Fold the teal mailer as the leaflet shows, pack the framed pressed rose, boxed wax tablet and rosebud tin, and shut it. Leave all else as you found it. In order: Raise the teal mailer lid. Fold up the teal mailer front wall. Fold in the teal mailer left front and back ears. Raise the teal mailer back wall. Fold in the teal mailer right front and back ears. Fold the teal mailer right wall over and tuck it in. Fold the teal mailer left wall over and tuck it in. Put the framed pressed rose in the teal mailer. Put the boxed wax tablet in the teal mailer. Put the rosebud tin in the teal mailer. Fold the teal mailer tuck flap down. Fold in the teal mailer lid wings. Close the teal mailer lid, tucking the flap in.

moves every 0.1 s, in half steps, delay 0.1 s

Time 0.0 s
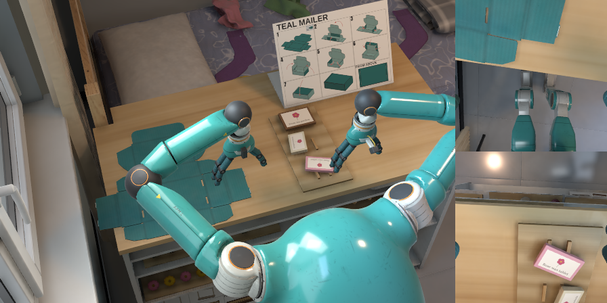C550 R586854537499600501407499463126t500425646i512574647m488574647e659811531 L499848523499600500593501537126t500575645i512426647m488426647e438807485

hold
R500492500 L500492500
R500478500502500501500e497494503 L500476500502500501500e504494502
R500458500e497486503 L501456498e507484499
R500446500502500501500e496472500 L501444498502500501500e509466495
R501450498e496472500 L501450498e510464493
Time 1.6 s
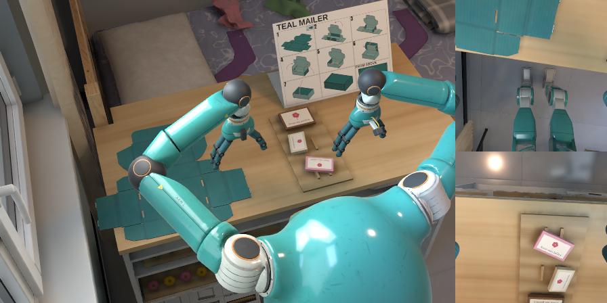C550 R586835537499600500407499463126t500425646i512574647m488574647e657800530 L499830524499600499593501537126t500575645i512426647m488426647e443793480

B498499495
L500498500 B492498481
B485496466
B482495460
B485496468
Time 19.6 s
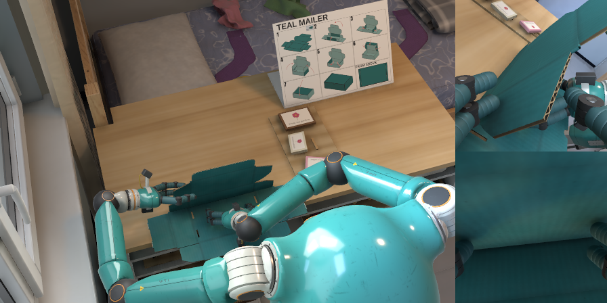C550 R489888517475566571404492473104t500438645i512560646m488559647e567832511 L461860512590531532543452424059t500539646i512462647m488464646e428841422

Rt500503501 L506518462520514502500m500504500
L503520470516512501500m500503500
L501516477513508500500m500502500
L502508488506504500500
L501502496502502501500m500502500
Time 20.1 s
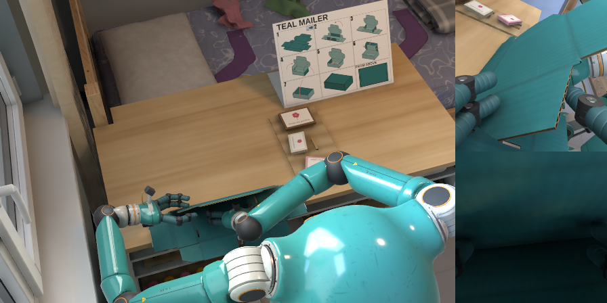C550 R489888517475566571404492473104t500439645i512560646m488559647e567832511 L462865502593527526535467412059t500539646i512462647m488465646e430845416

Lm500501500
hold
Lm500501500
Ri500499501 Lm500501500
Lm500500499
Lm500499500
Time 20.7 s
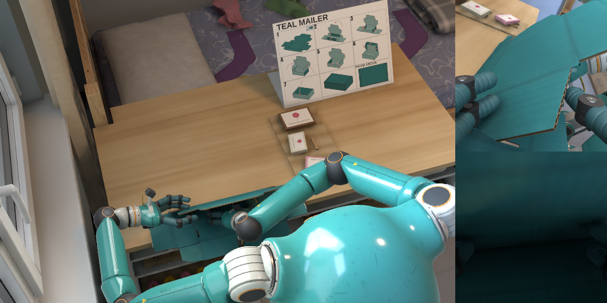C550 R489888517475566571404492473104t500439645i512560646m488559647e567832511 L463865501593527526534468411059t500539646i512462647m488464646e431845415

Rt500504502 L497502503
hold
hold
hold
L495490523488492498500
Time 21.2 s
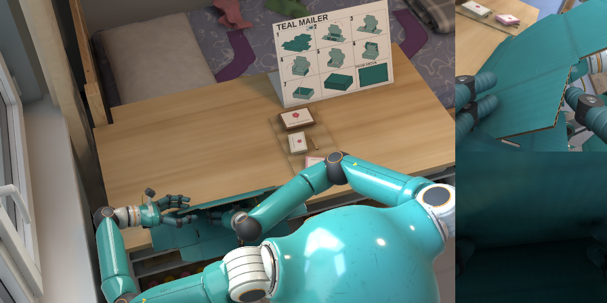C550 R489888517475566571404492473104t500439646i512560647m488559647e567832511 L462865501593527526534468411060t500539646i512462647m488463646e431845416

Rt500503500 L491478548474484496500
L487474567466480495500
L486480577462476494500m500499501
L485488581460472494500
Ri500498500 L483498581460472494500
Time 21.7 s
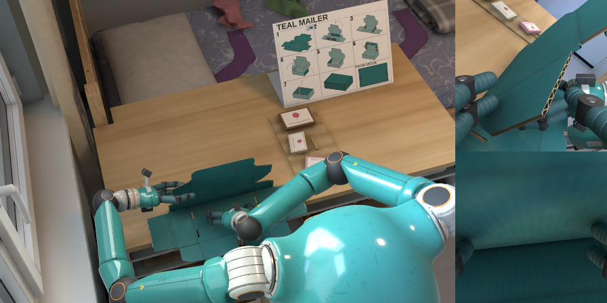C550 R489888517475566571404492473104t500439646i512560647m488559647e567832511 L460860516589531533545445430060t500539646i512462647m488462647e429841424

L472508573463474492500
L458516560467476492500
L436520536475480494500
Rt500504501 L424518516480484496500
L447510502488490498500
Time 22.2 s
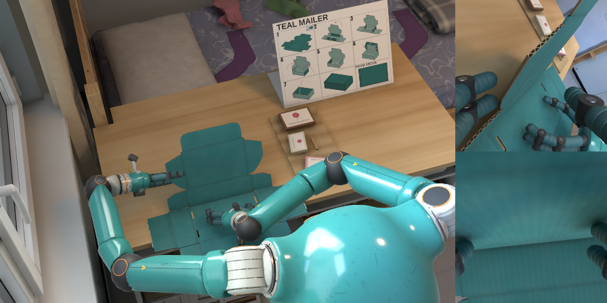C550 R489888517475566571404492473104t500439645i512560646m488559647e567832511 L448863531583537541553426460060t500539646i512462647m488462647e429838438

hold
L497502501
hold
R502516501 L497504497501498503500t500496500i500504500m500504500
R503504503488498498500 L490512465509490518500t500495500i500505500m500505500e479490428
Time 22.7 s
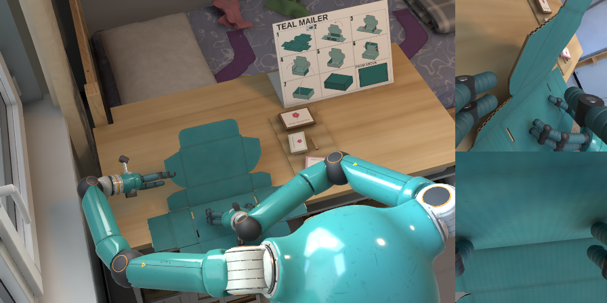C550 R489888517475566571404492473104t500439646i512560646m488559647e567832511 L444863531582539542554424464060t500539646i512462647m488462647e429836440

R503490503481498494500 L482518431515482532500t500495500i500505500m500506500e467470366
R505486504475498492500t500503500i500497501e514480521 L486520414518482535500t500495500i500505500m500506500e475460349
R505488504471498491500t500499500i500500501 L493522412521484534500t500495500i500506500m500506500
R507496504468498490500t500497499i500501500 L496524415522486530500t500494500i500506500m500506500
R508500507458498487500 L512528411526490525500t500494499i500506499m500507499
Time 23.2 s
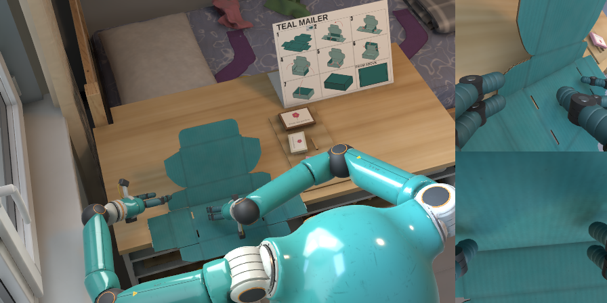C550 R490886518479580556404494473101t500442646i512559647m488559647e570829515 L440869513562551560577448464044t500531646i512470647m488470647e424829410

R510500507451496482500 L530532405532498519500t500494499i500506499m500507499
R510500507449496482500 L549534400534502517500t500495500i500506500m500507500
R507502504453498483500 L560534404535502515500t500496500m500505500
R505504504466500487500 L570534411536504513500t500496500i500504500m500505500e595562394
R504508501482500492500 L577538417536504512500t500495500i500505500m500506500e607564408
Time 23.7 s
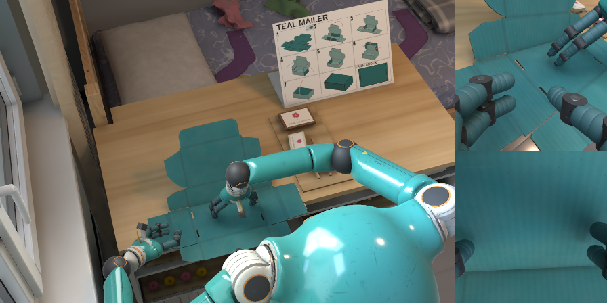C550 R493886519492598518404497473103t500439645i512560647m488559647e572828517 L452876488553540575585475453028t500523645i512478647m488479647e437836377

R502518501492500498500 L579544431535504509500i500505500m500506500
R501530498 L581554442534504505500t500496500i500505500m500506500
R500526500 L585568456534506498500t500496500i500505500m500506500
L589580465533508494500t500496500i500505500m500506500
L573574483525508495500t500496500i500505500m500506500
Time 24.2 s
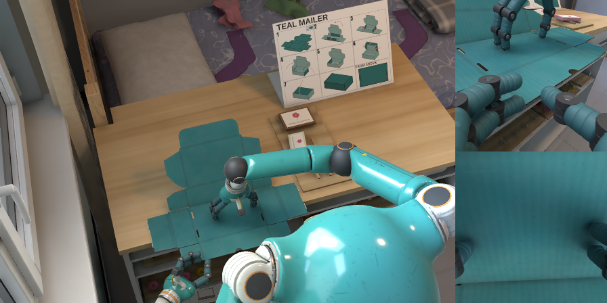C550 R493888518493599513404497473103t500439645i512559646m488559647e572829516 L474889472554515583584496446014t500517645i512485647m488488647e469855360

Rt500500501 L552564502516506497500t500496500i500505500m500506500
Ri500502501 L528546524t500496501i500505500m500506500
R503520499501500498500 L511528544t500496500i500505500
Rt500501501 L504510554t500495500i500505500
L502500553t500494500i500505500
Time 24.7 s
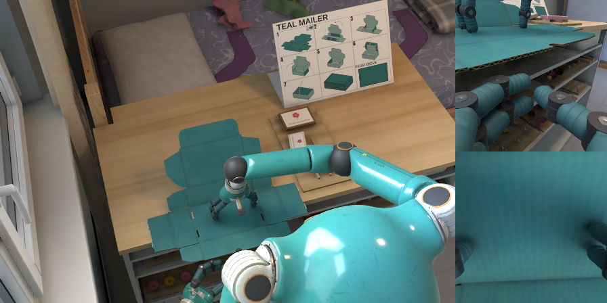C550 R493888518493599513404497473104t500439645i512559647m488559647e571829516 L484901477557505582582500443000t500511646i512492647m488495647e481868367

L502498534t500499500i500501500
L500500513t500494498i500505498m500505498
Ri500503500 L499500502t500489494i500510495m500509495
Lt500479488i500517491m500516491
Lt500484491i500513494m500513493
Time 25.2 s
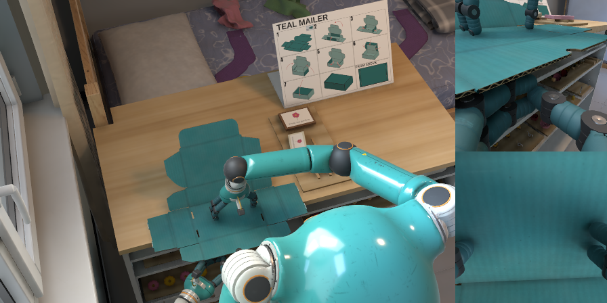C550 R493888518493599513404497473103t500439646i512559647m488559647e571829516 L484901483557506582582500443000t500505644i512498645m488498646e479870372

Lt500492496i500506497m500507497
R502522501 L499496502t500499499i500501500m500501499e490494497
R502526501i500503500 L502488501497504501500t500502500i500499500m500499500e485490493
R502528501 L501482496495504503500i500499500e483486488
L501478492494502504500e483480480
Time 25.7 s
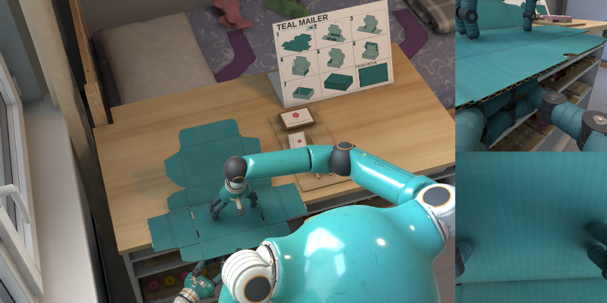C550 R493888518494599513404497473103t500439646i512559646m488559647e571829516 L485899482558507581581500442000t500506644i512497646m488497646e478869371

L501472492492500506500
Ri500504501 L499464496489500507500
L499458502489500509500
L498452508488500511500
L495450517489500509500
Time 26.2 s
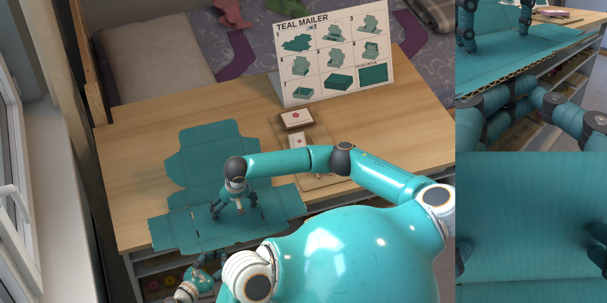C550 R493888518493599512404497473103t500439646i512559647m488559647e571829516 L485891481558518580581499441000t500506644i512497645m488497646e471862366

Ri500505500 L491454529491500508500t500499500
L488460538494500506500
L486468544492500506500m500501500
L487478548491500508500
L488488544492500506500
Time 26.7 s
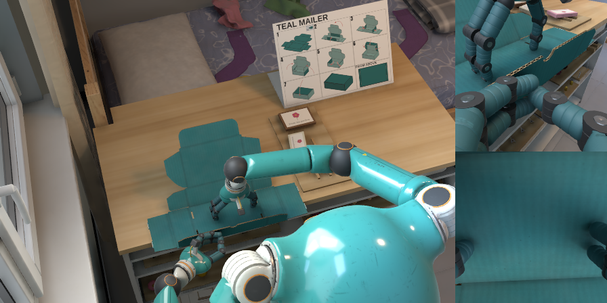C550 R493888518493599513404497473103t500439646i512559647m488559647e572829516 L483881489557528577581499441000t500506644i512498645m488497646e456854369

Rt500501500 L487496540492498506500
Ri500506499 L487502534492498506500
L488504530494500504500
L490506526497500503500
L491508522497500503500i500501500
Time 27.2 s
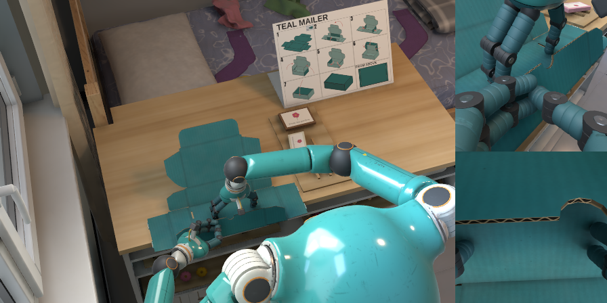C550 R493888518493599513404497473103t500439645i512560646m488559647e572829516 L481879497555536576581500441000t500506644i512497645m488500645e444849379

L493508517497500503500
L494508511t500499499
Rt500500501 L496506507m500498500
Ri500505500 L498504499
L500500485503500497500
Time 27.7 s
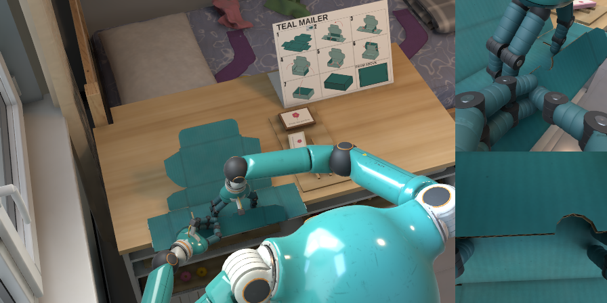C550 R493888518494599513404497473103t500439645i512560646m488559647e571829516 L481880499554538575581500442000t500507644i512498646m488500645e442848382

L503500472506500494500t500499500
L505506464509500492500
L509512459509500492500
Rt500500501 L510518455508500494500
Ri500506500 L491518451499502502500
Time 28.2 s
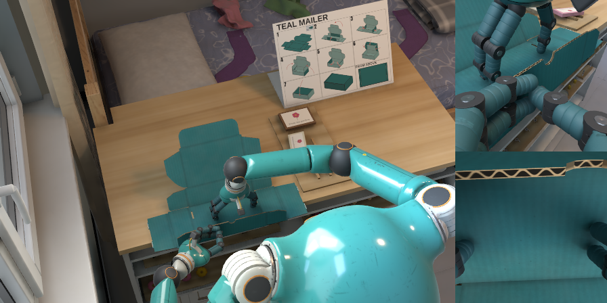C550 R493888518494599513404497473103t500439645i512560646m488559647e571829516 L483880490556530578581500442000t500507644i512498645m488497646e451852373

L450510446479506514500e467430473
L421500452465510524500e423388492
Ri500506500 L413496464464514526500e420390512
L412498487469518526500m500501500
L411502522474526523500
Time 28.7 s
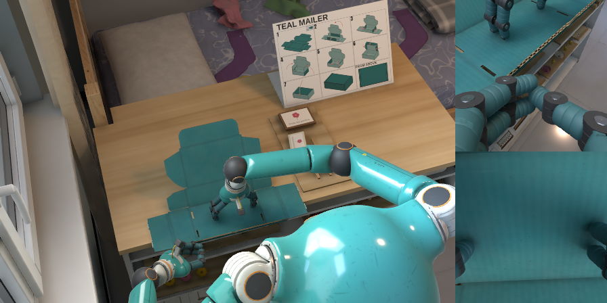C550 R493888518494599513404497473103t500439646i512559647m488559647e571829516 L467882478554554564576500435000t500506644i512497646m488497646e443834368

L411500554481530521500
L419502569484530518500e434466620
L426502573486528517500
L429500572488528517500
L434502567489526515500t500499500
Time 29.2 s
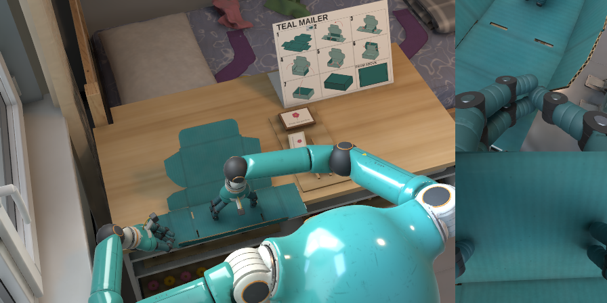C550 R493888518494599513404497473103t500439646i512560647m488559647e571829516 L445883491557573538556500417000t500507644i512498646m488498646e426824394

Rt500499500 L458500547493516510500
L483502522496506505500
hold
Ri500507499 L499502502500500500500
hold
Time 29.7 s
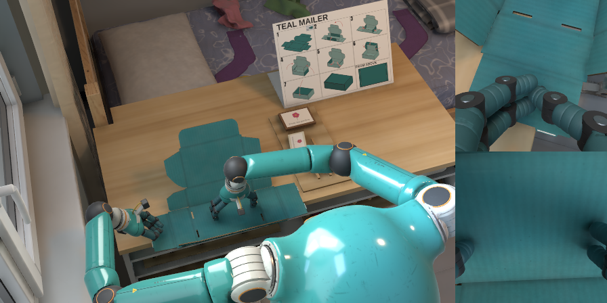C550 R493888518493599513404497473103t500439646i512559647m488559647e571829516 L438883499555578529547499412000t500506645i512497646m488498646e423826411

hold
Rt500499500 Lt500509503i500490503m500491503
Ri500508499 Lt500534507i500465506m500465506
Lt500567499i500428499m500428499
Lt500579483i500420486m500420486
Lt500558478i500442482m500441482
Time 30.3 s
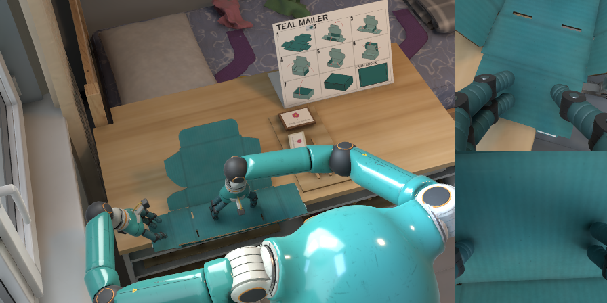C550 R493888518493599513404497473104t500439645i512560647m488559647e571829516 L438883499555578529547499412059t500540651i512464653m488464653e423826411

Lt500533480i500470485m500470485
Lt500515488i500482487m500482487
hold
hold
L519510506504500493500
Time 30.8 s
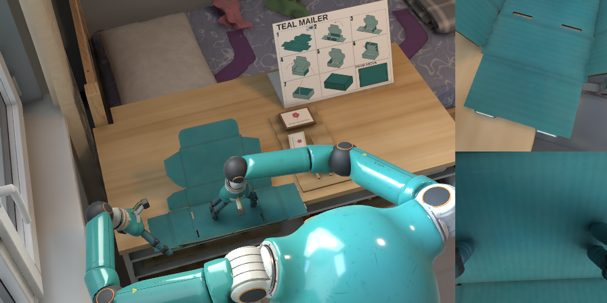C550 R493888518494599513404497473104t500439645i512560646m488559647e571829516 L438883499555578529547499412126t500601628i512400631m488401631e423826411

L540520513507500485500
L550522516507500483500
L542516520509500486500
L524510535506506489500
Ri500506500 L509506551503514490500
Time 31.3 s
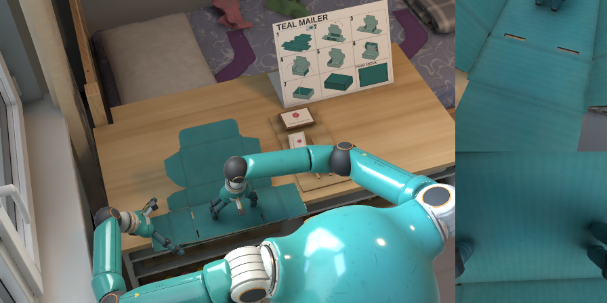C550 R493888518494599513404497473104t500439645i512561646m488559647e571829516 L448886502563570533547499412126t500602625i512399629m488399629e425833411

L513504552504528489500
L526504538504540487500
L521502521503530490500t500499500
L508502509
hold
